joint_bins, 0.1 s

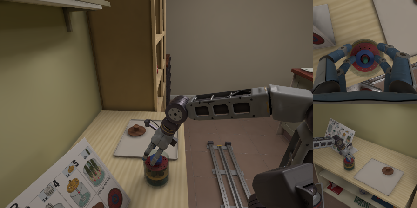R joints -22 -11 117 -1 49 90, 721 163 127, 39 15 -91, 38 -93 1, 59, tips 18 -38 147, 18 37 147, -18 32 151, -18 -32 150. Torso joints 175. Base. Camera 271 539 626, 68 -60 -42, -67 -74 -3

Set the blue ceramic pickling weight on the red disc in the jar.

128 128 128 128 128 128 121 128 128 128 128 128 128 128 130 128 128 126 128 128 128 128 128
